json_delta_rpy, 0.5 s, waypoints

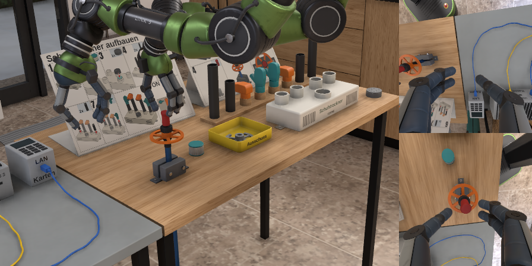R 550 -84 186, -11 1 -99, -88 47 10, 47, tips 0 -33 145, 12 32 147, -12 31 147. L 658 107 227, -6 -6 -100, 65 75 -8, 36, tips 0 27 145, 12 -26 147, -12 -27 146. Base. Camera 90 1125 685, 27 -87 -41, -96 -27 -5

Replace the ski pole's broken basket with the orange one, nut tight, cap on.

{"right": {"position": {"x": -57.7, "y": -57.2, "z": 45.6}, "rotation": {"roll": 0.2, "pitch": -0.2, "yaw": -1.5}, "grip": 0.44, "thumb": {"thumb_x": 0.0, "thumb_y": -3.6, "thumb_z": -0.2}, "index": {"index_x": 0.0, "index_y": 4.1, "index_z": -0.2}, "middle": {"middle_x": 0.0, "middle_y": 4.9, "middle_z": 0.0}}, "left": {"position": {"x": 0.0, "y": -0.1, "z": 0.1}, "rotation": {"roll": 0.1, "pitch": -0.1, "yaw": -0.4}, "thumb": {"thumb_x": 0.0, "thumb_y": 0.3, "thumb_z": -0.2}, "index": {"index_x": 0.0, "index_y": 0.2, "index_z": 0.0}, "middle": {"middle_x": 0.0, "middle_y": -0.1, "middle_z": 0.1}}, "base": {"forward": -0.1, "left": -0.1, "turn_left": 0.0}}
